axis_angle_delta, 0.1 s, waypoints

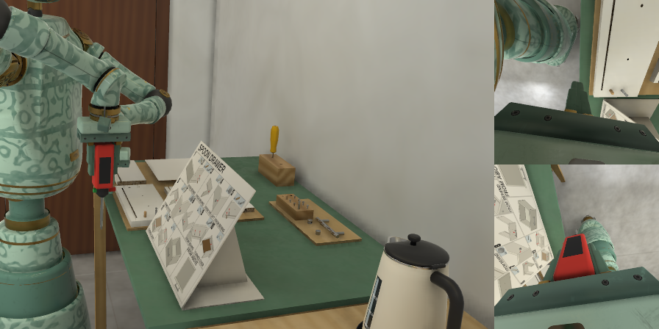R 328 -273 250, -5 5 -100, -85 -53 2, 42. L 250 -2 102, 0 0 -100, 98 22 0, 0. Base. Camera 754 -1462 644, -7 96 -28, 99 10 7

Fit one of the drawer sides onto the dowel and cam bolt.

right position: 0.0 0.1 0.1; rotation: -0.74 -0.50 -0.46 0.5; gripper: 3.2
left position: 0.0 0.1 -0.1; rotation: -1.00 0.02 0.00 0.1; gripper: 0.0
base: 0.1 0.0 -0.1
